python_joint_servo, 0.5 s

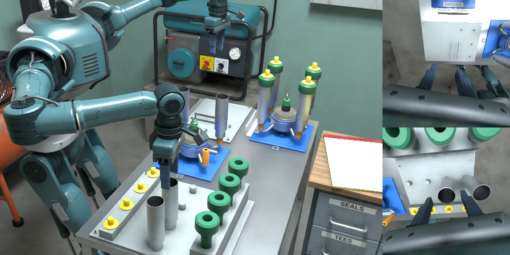R joints 96 69 -91 96 -87 94 -149, 456 -390 167, 0 1 -100, -6 -100 -1, 62. L joints 112 50 -95 92 105 -101 19, 479 271 272, 1 -1 -100, -40 -92 0, 42. Torso joints 448. Base. Camera 650 -1209 783, -15 86 -49, 98 18 2
right.servo_j([1.683, 1.200, -1.590, 1.674, -1.517, 1.644, -2.603])
right.gripper.move(0.062)
left.servo_j([1.954, 0.880, -1.650, 1.603, 1.825, -1.768, 0.326])
left.gripper.move(0.042)
torso.move(0.448)
base.move(0.000, 0.000, 0.000)

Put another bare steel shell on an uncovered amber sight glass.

right.servo_j([1.582, 1.204, -1.621, 1.682, -1.567, 1.524, -2.601])
